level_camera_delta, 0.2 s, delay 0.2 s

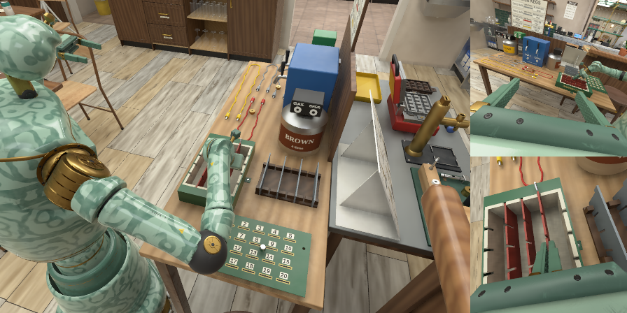R -11 706 688, 16 82 55, 96 0 -27, 3. L -543 438 1017, 97 21 -7, -7 1 -100, 110. Base. Camera 769, 0 69 72, 100 0 0

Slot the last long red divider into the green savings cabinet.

R500511500500500500497 L500500500
